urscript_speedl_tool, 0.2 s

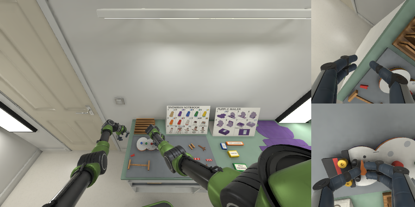R 37 958 472, 0 100 0, -99 0 11, 7, tips 0 -13 130, 12 10 131, -12 12 131. L -292 901 514, 0 100 0, 88 0 47, 28, tips 0 23 145, 12 -22 147, -12 -22 146. Base. Camera 1849, 0 68 73, 100 0 0

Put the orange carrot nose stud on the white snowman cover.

speedl(in_tool([0.000, 0.000, 0.000, 0.00, 0.00, 0.00]), a=5) # right
rq_move(240) # right
set_thumb([0.000, -0.018, 0.005]) # right
set_index([0.000, 0.013, 0.004]) # right
set_middle([0.000, 0.020, 0.010]) # right
speedl(in_tool([0.000, 0.000, 0.000, 0.00, 0.00, 0.00]), a=5) # left
rq_move(198) # left
set_thumb([0.000, 0.000, 0.000]) # left
set_index([0.000, 0.000, 0.000]) # left
set_middle([0.000, 0.000, 0.000]) # left
set_base([0.000, 0.000, 0.00])
